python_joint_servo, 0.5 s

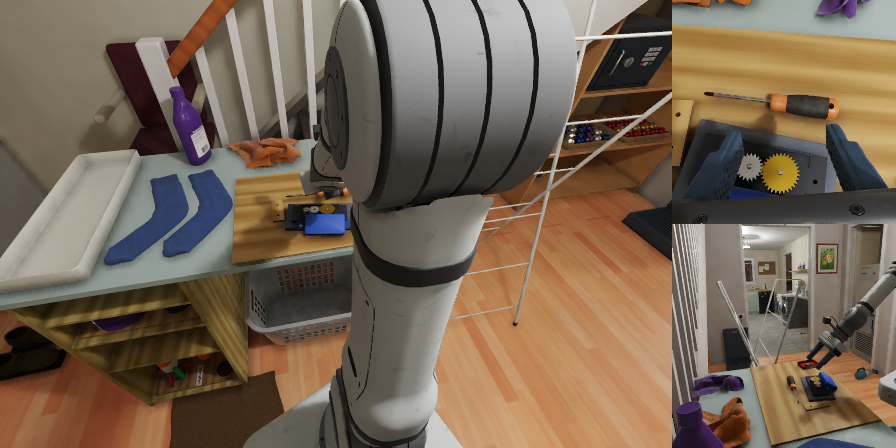R joints 21 0 134 -80 3 -109, 512 -190 117, 64 -31 -70, -29 -95 15, 65. Torso joints 323. Camera -8 107 567, 60 -38 -70, -53 -85 0
arm.servo_j([0.375, 0.004, 2.335, -1.401, 0.050, -1.906])
arm.gripper.move(0.065)
torso.move(0.323)

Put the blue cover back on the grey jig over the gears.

arm.servo_j([0.245, 0.007, 2.284, -1.122, 0.389, -1.575])
